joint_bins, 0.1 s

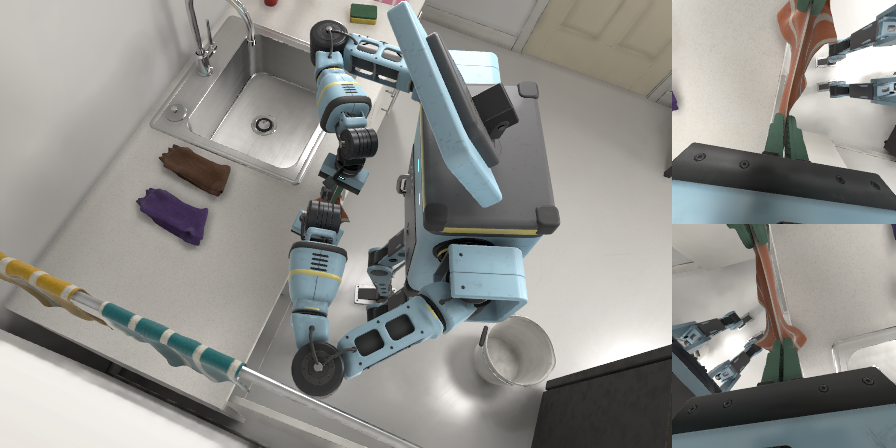R joints 93 27 -89 139 73 -88 41, 271 -47 1052, 21 16 -96, 93 -34 15, 2. L joints 93 36 -87 130 82 -82 -17, 314 80 1051, 9 -18 -98, -93 34 -14, 5. Torso joints 520. Base. Camera 314 567 2173, -5 -43 -90, -100 -5 7

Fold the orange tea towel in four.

123 127 124 128 123 130 130 5 124 129 125 129 125 129 129 5 128 128 128 128
